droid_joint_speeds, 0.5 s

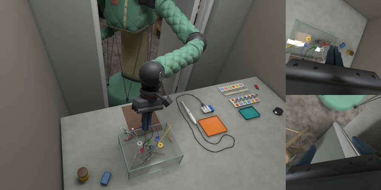R joints -34 4 -11 143 1 -100 1, 306 -158 674, 13 10 -99, -18 98 8, 110. L joints 78 49 -62 67 60 -82 -113, 1023 572 1084, 43 14 -89, 74 -62 25, 2. Torso joints 672. Camera 1409 684 1678, -65 -23 -72, -39 92 6

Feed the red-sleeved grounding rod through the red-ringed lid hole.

[0.00, 0.00, 0.00, 0.00, 0.00, 0.00, 0.00, 0.00, -0.01, 0.05, 0.02, 0.01, 0.07, 0.04, -0.21, 0.96, 0.000]
